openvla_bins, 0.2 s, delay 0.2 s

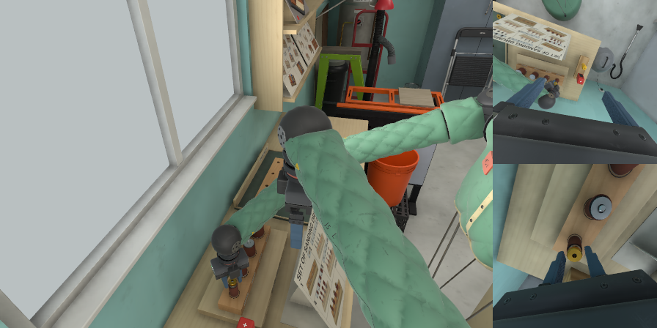R -46 387 1026, 6 80 60, 91 -28 29, 37. L 111 115 637, 7 81 59, -26 58 -77, 110. Base. Camera 1058, -6 -80 -59

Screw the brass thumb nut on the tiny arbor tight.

128 128 128 128 128 128 0 128 128 128 128 128 128 255 128 128 128
